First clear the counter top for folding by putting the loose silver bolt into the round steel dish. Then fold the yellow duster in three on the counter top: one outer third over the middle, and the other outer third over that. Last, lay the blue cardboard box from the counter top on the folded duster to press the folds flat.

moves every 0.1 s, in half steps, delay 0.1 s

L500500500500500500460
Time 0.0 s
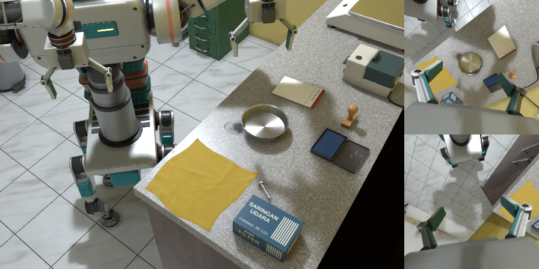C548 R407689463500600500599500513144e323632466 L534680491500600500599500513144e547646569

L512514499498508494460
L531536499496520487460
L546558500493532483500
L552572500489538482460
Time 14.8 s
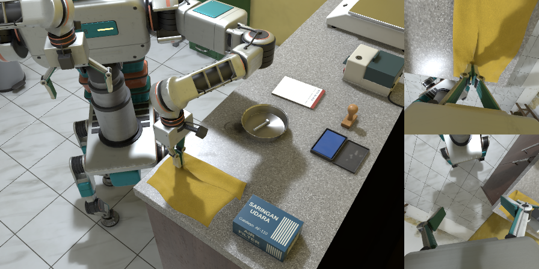C548 R407689463500600500599500513144e323631466 L471736437500600500437500422002e532681495

hold
hold
hold
L492502509500504500500
L486504516500508500500
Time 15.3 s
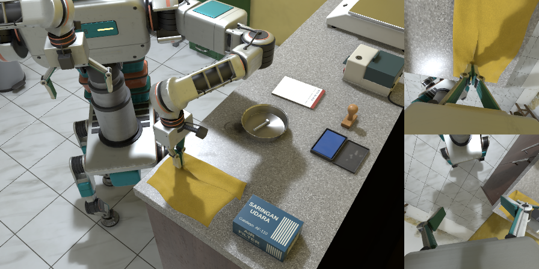C548 R407689463500600500599500513144e323631466 L471736437500600500438500422002e531681495

L481508520500508500500
L483510519500508500500
hold
hold
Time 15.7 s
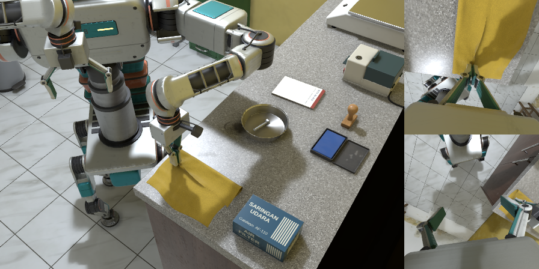C548 R407689463500600500599500513144e323631466 L468737440500600500434500425002e532682495

hold
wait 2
L498500501500500500526
hold
hold
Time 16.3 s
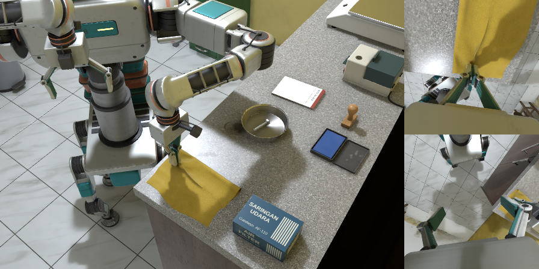C548 R407689463500600500599500513144e323631466 L468737440500600500434500425003e532682495

L500500500
hold
hold
L499486496
L494460493
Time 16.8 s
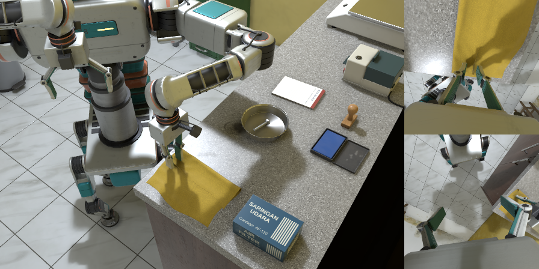C548 R407689463500600500599500513144e323631466 L468737440500600500434500425028e532682495

L479436479499500498500
L457424458501500498500
L438444436503498497500
L424480422503498497500
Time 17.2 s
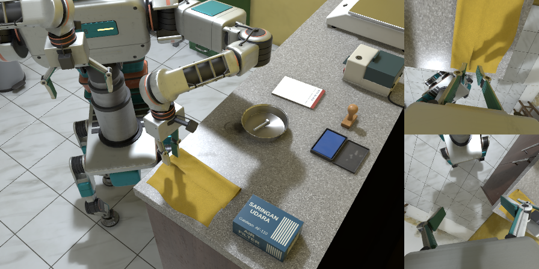C548 R407689463500600500599500513144e323631466 L465729437500600500434500425028e528677491

L432520428503498497500
L450548448
L473552470
L488536487
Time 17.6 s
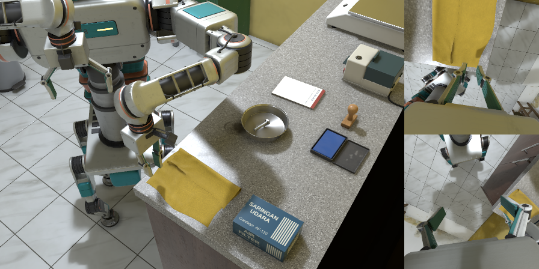C548 R407689463500600500599500513144e323631466 L453729425502600503435504424028e513674481

hold
hold
hold
hold
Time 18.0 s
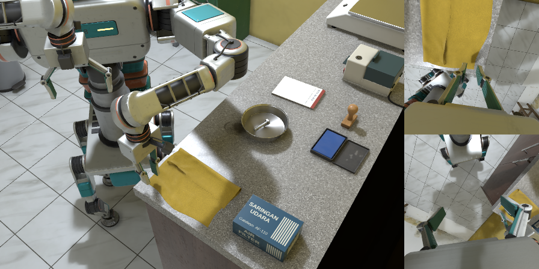C548 R407689463500600500599500513144e323631466 L452733424502600503435503424028e511677479

hold
hold
L500522500
L500542500500502500500
L500548500
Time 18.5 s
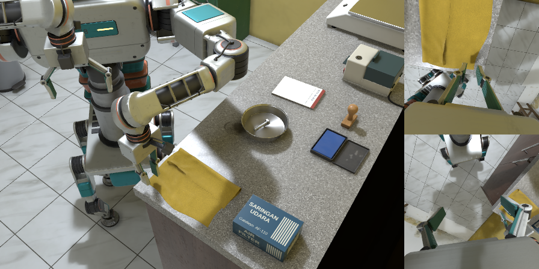C548 R407689463500600500599500513144e323631466 L452735423502600502435503424028e512678479

L500536500
L500520500
hold
L500506500
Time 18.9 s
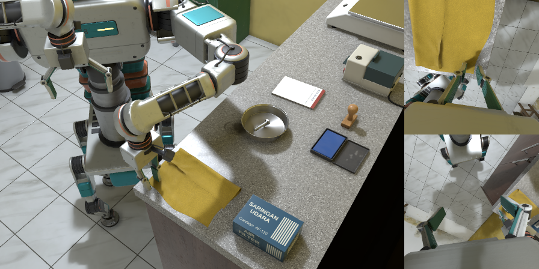C548 R407689463500600500599500513144e323631466 L452740423502600502434503425028e512682479

hold
hold
L500506500500500500472
hold
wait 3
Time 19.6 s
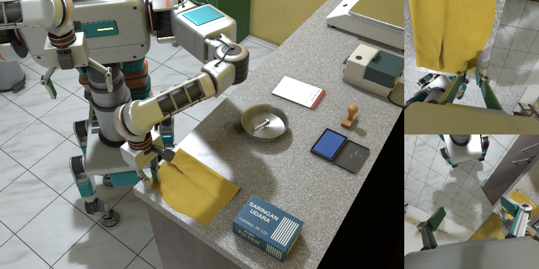C548 R407689463500600500599500513144e323631466 L452741424502600502434503425013e512682479

hold
L500504500
L500506500
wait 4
L509478510
L522456525
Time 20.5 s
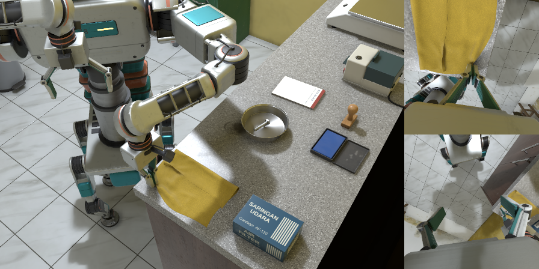C548 R407689463500600500599500513144e323631466 L452741423502600502434503425002e512682479

L543440548
L560442572499498502500
L575466587
L580492590501500502500
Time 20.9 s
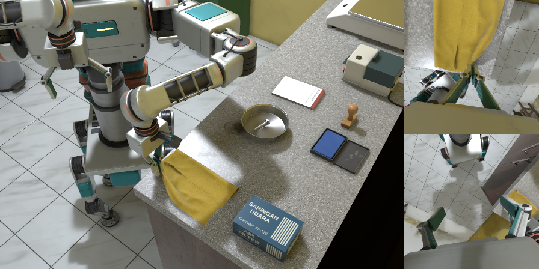C548 R407689463500600500599500513144e323631466 L458733430502600501434502425002e520678485

L571524582501500502500
L557542567
L535538544
hold
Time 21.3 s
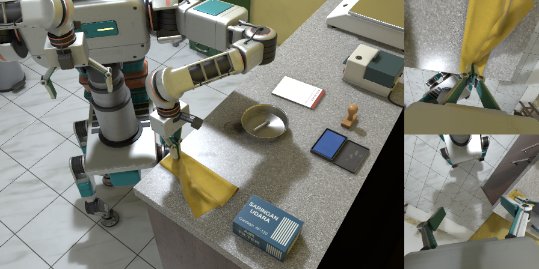C548 R407689463500600500599500513144e323631466 L470734444500600500434500424002e534680498

hold
hold
hold
hold
L500500500498500501526
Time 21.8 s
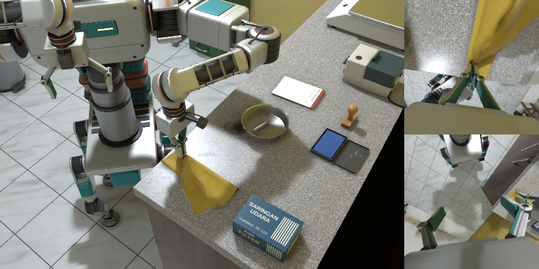C548 R407689463500600500599500513144e323631466 L472737447501600501435501424002e536681500

hold
hold
hold
hold
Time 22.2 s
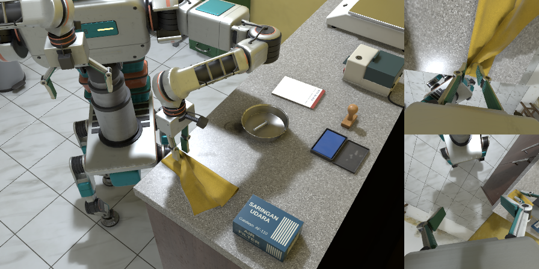C548 R407689463500600500599500513144e323631466 L472737447500600500435500424028e537681501

hold
L500488494502502499500
L504464484502504499500
L508446462500512500500
L516438433500528500500
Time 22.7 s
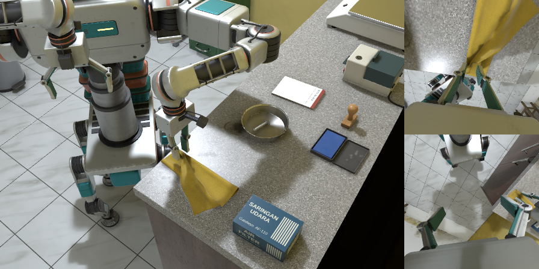C548 R407689463500600500599500513144e323631466 L473733445500600501433501425028e536680500

L521446407499540498500
L525460389499546498500
L527476382499548498500
L530490379499550498500
